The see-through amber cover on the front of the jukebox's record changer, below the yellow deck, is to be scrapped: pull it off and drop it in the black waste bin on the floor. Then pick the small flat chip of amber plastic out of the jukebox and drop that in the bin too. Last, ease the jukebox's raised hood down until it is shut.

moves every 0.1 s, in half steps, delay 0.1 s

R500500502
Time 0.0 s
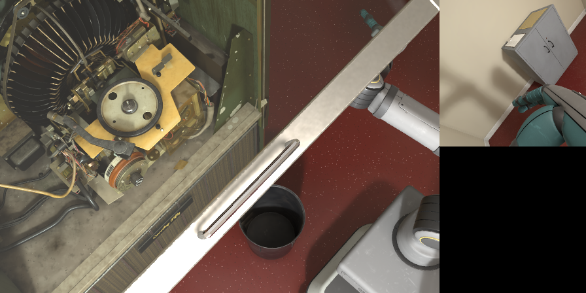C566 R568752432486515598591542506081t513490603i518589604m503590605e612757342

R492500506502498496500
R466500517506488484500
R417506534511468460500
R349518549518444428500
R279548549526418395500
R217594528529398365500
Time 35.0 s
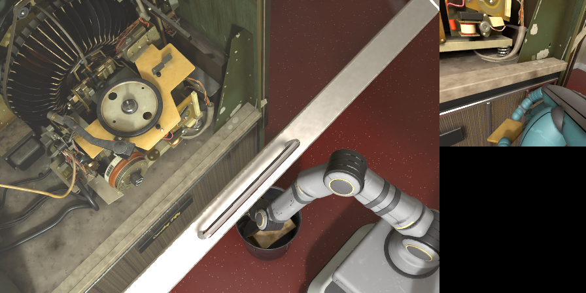C566 R482920395438578502507503600017t514518591i514558592m506537556e552818374

R573604540502486480500t500503498i500495498
R571604542502486480500t500502499i500496499m500500501
R569604542504486480500
R569606542504488480500m500500502
R569606542504488480500e505576534
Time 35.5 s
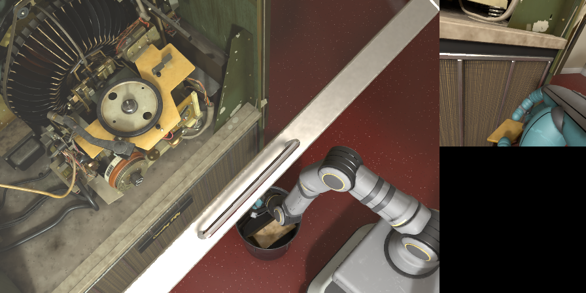C566 R497942402451587498497501600017t514518591i514558592m506537555e551829381

R567608540502488482500
R563612535502488484500
R553616525502490486500
R544622517502492488500
R534626507
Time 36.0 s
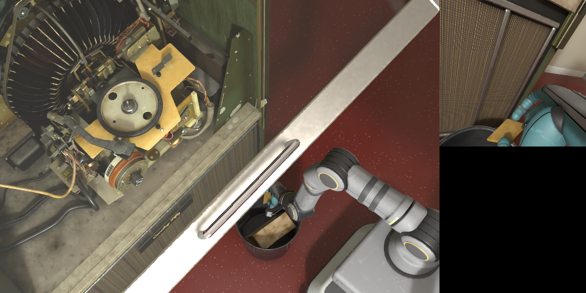C566 R510963410462592496489500599017t514518591i514558592m506537557e552847387

R524630499500498496500t500502498i501495498
R518628494
R512614492t500503498m500500499
R510594492i501494498m500500498
R506558496
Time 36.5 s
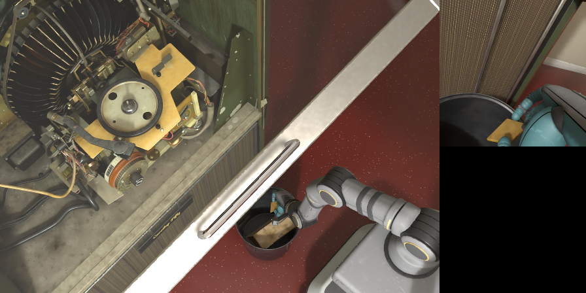C566 R516990410466594495486500599017t514518591i514558592m506537557e555873383

R504528498
Rt499502499i501495498
Rt499501499
Rm500500501
Rm500500502
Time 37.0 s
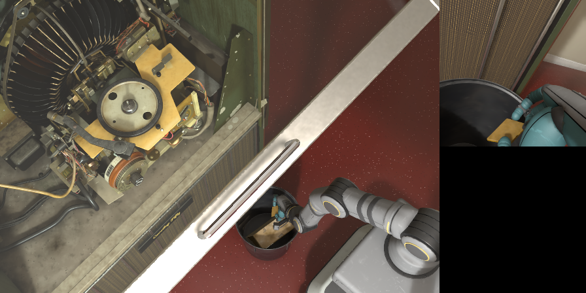C566 R517999410466594495486500599017t514519591i514558593m506537555e558881380

hold
hold
R498498500
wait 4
Rt500500502i500499503m499499504
Rt502494509i499510511m499501520
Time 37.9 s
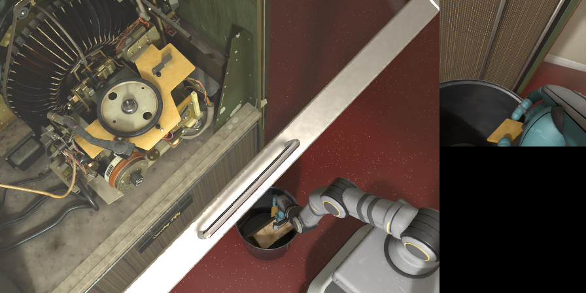C566 R517999409466594495486500599017t514518591i515558592m506537557e558881380

Rt500483513i501523513m498517539
Rt500475510i502529507m498544542
Rt499479504i504520501m499550528
Rt498487500
Rm500517500
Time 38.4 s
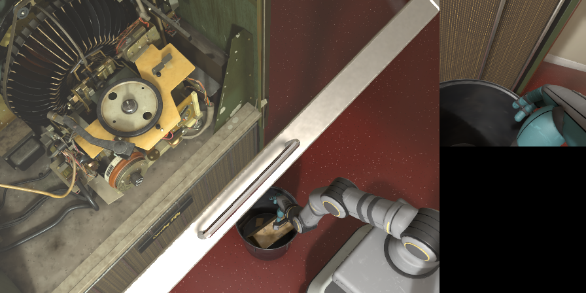C566 R517999409466594495486500599078t514493604i517588605m503579606e558881380

Rt499497499m500507499
hold
R500496500
R500482502e500482500
R500464502e500464502
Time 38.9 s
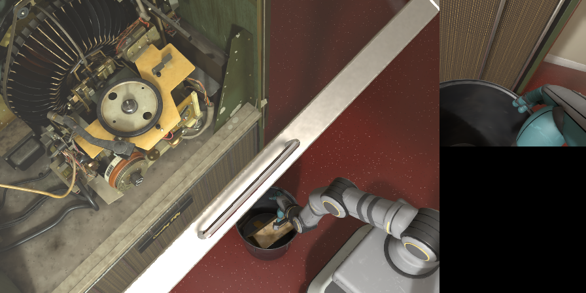C566 R517999409466594495486500599081t513489603i518589604m503590605e558880380

R500448502e500448502
R500446500e500446502
R500454500e502454498
R500472500e504472498
Re504488498
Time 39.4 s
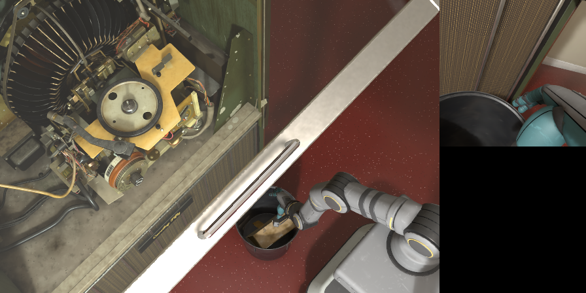C566 R517989410466594495486500599081t513489603i518589604m503590605e558871381

hold
hold
R494472498504494502500t500507502i500498501m500498500
R486442494510488502500t500513501i500492501m500492500
R476406491516482504500t500516501i500488501m500488500
R468384489520478506500t500512500i500488500m500488500
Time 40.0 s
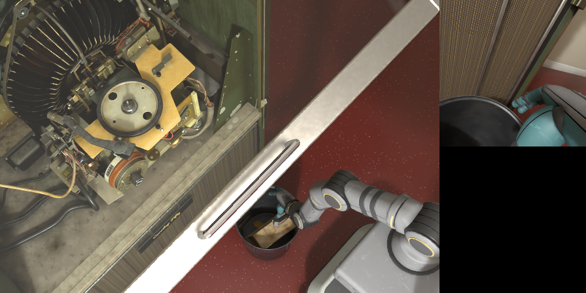C566 R516985409466594496484498599079t513495604i518585605m503587605e557867381

R464370487522474507500t500511500i500490500m500488500
R462364487524472507500t500506500i500489500m500488500
R464362485524472505500t500506500i500496500m500493500
R462362485524472505500i500496500m500495500
R464362487524472505500t500504500i500498500m500499500
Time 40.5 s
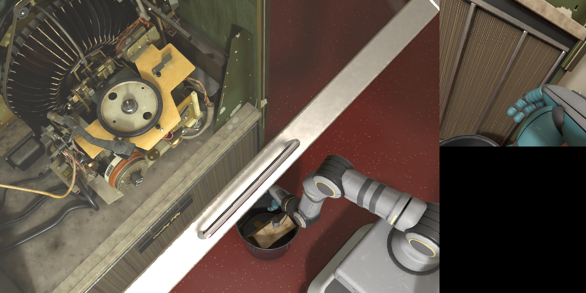C566 R508959407462592505467481593045t513511605i518568606m503569605e549845383

R462364487524472507500t501517497i500488498m500494499
R464364487524472507500t500502500i500498500m500499500
R462364487524472507500t500497500m500499500
R462362487524472507500
R462364487524472505500
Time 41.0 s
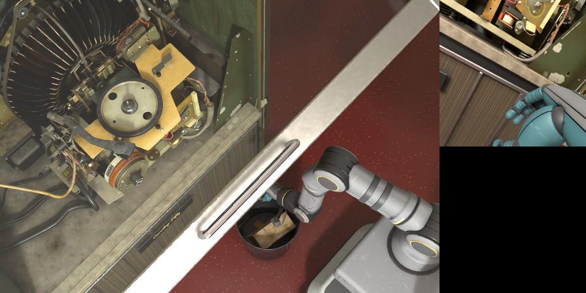C566 R501931404456589512451464579034t513518604i518564605m503565605e548822378

R464364487524474505500
R466364487524474507500
R466364485522474509500
R468364483522476509500
R470364481522478509500
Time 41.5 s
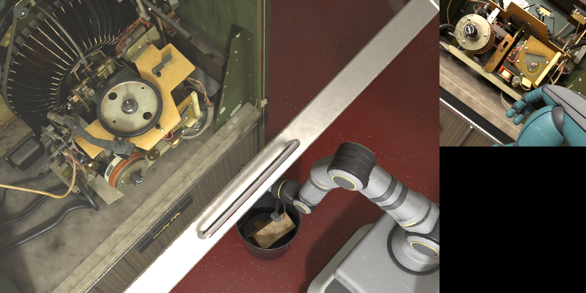C566 R493905402450584518440451563039t513514604i518565606m503565605e555801371

R472364481522480511500
R473366477522480513500
R475366475522482515500
R477366471522482517500
R479366468520484520500
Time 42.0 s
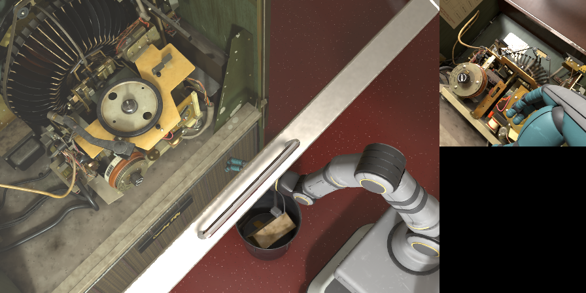C566 R486873397439576523436436542039t513514604i518565606m503565605e566786363

R481366466520486522500
R483366464519488524500
R485366460519490526500
R487368458519492528500
R491370456517494528500
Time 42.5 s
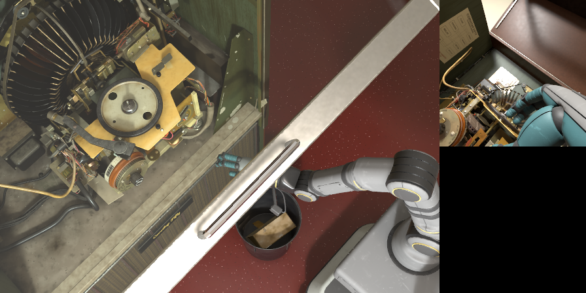C566 R482845390426562526444421526039t513514604i518565606m503565605e580777355

R493370454517496530500
R495370452515496532500
R495372450515498534500
R497374448513498534500
R497374446513500536500
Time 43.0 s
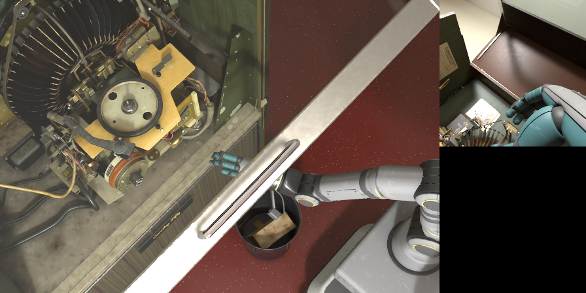C566 R480820381415544530459410515039t513514604i518565606m503565605e590773349

R499374446513500536500
R499374444513500536500
R503374444513500536500
R507376442513500536500
R515378442513502536500
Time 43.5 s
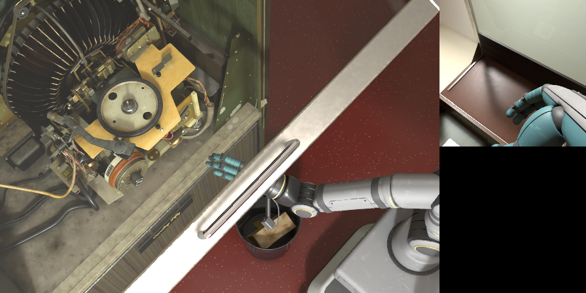C566 R479792369407518532483402506039t513514604i518565606m503565605e596772345

R521380438513502534500
R529382435513504534500
R534386433513506532500
R542390431513508532500
R550394429513508530500
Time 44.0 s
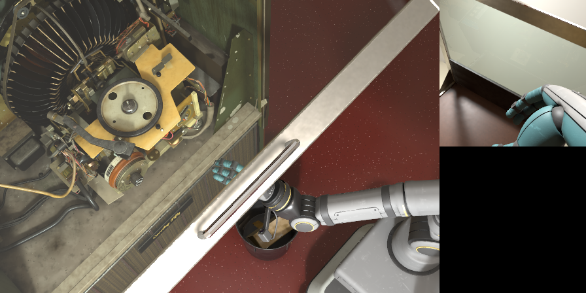C566 R484764354407489535510401495039t513514604i518565606m503565605e600772343

R558398427513510528500
R566402426511510526500
R570408424511512526500
R574410424511512524500
R576414426511512524500
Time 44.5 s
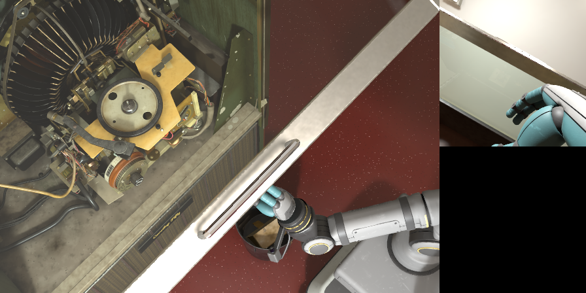C566 R494744340413470539527405487039t513514604i518565606m503565605e607772341

R576412426510512522500
R572406430508514518500
R567396436504518512500
R553382449498520500500
R539372463490524490500
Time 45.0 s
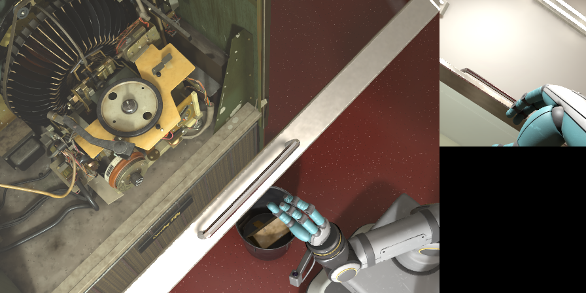C566 R512722323424454545539411476039t513514604i518565606m503565605e611773339

R523364477484526480500
R512366486479526474500
R504380494479522472500
R500404502483518476500
R496440508490512484500
